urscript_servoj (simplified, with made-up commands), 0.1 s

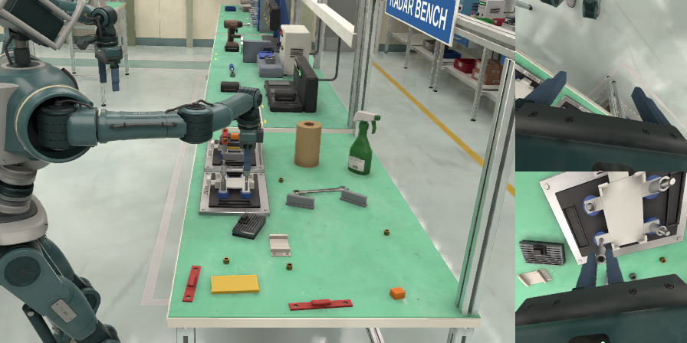R joints 88 22 -90 58 -91 88 -112, 599 -164 977, 0 0 -100, 53 85 0, 16. L joints -15 127 37 123 -51 84 -132, 328 256 1162, 0 0 -100, 0 100 0, 110. Torso joints 427. Base. Camera -235 -1491 1619, 51 77 -39, 84 -54 3
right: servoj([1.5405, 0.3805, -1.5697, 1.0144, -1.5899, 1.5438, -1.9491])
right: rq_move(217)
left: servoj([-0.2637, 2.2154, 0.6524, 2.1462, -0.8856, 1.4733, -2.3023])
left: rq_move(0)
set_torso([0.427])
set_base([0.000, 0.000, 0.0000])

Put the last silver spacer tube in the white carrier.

right: servoj([1.5308, 0.3801, -1.5726, 1.0168, -1.5946, 1.5332, -1.9462])
right: rq_move(255)
